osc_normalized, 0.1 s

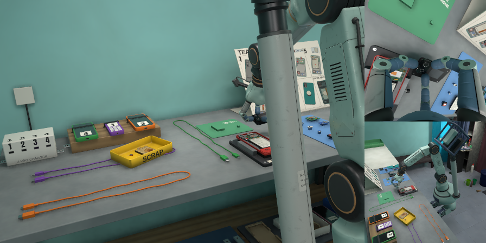R 500 -88 66, 36 -16 -92, -5 -99 15, 30, tips 0 -24 133, 19 11 132, -19 11 132. Base. Camera -443 540 440, 89 -33 -32, -37 -93 -6

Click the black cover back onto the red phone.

[-0.052, 0.100, -0.002, 0.025, 0.029, 0.005, 0.79, 0.000, 0.000, 0.000, 0.000, 0.000, 0.000, 0.000, 0.000, 0.000, 0.000, 0.000, 0.000]
